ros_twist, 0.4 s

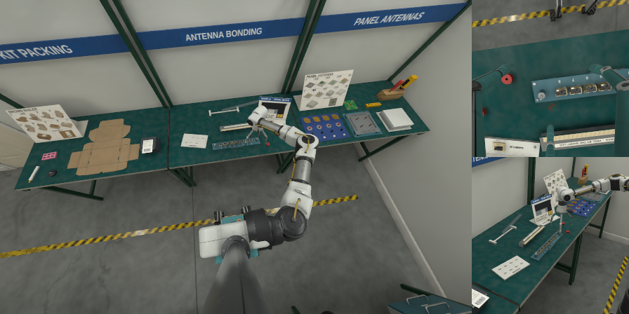R 653 -267 84, -5 0 -100, 61 79 -3, 162, tips 0 -87 200, 76 44 200, -76 44 200. Base. Camera 40 -18 1160, 41 -6 -91, -16 -99 0

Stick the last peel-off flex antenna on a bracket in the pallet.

twist: {linear: {x: 0.001, y: 0.000, z: -0.105}, angular: {x: 0.00, y: 0.00, z: 0.00}}
gripper: {position: 0.175}
thumb: {thumb_x: 0.000, thumb_y: -0.009, thumb_z: 0.000}
index: {index_x: 0.008, index_y: 0.004, index_z: 0.000}
middle: {middle_x: -0.008, middle_y: 0.004, middle_z: 0.000}
cmd_vel: {linear: {x: 0.000, y: 0.000}, angular: {z: 0.000}}
